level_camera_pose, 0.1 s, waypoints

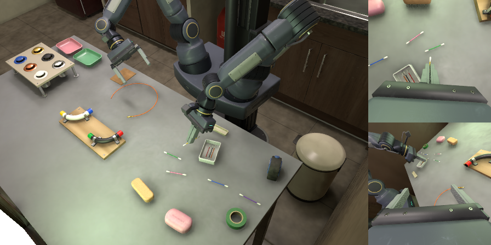R -244 736 937, 54 50 -68, -84 43 -35, 110. L -37 842 667, -38 89 -25, -55 0 84, 1. Camera 901, -5 75 66, 100 7 0
R439684484554550432416543465110 L491710417462589475445500584001

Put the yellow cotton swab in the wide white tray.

R439684484554550432416542465110 L497711414469589466427500568000
